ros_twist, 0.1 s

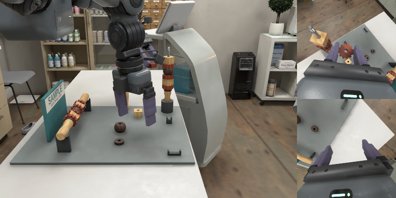R 358 -387 185, 9 0 -100, 71 -70 7, 94. L 407 -9 238, 51 -50 -70, -69 -72 0, 46. Camera 384 -1022 476, 1 93 -36, 100 -1 0

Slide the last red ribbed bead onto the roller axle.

right_twist: {linear: {x: 0.000, y: 0.000, z: 0.000}, angular: {x: 0.00, y: 0.00, z: 0.00}}
right_gripper: {position: 0.094}
left_twist: {linear: {x: 0.041, y: 0.058, z: 0.222}, angular: {x: -0.09, y: -0.04, z: -0.20}}
left_gripper: {position: 0.036}
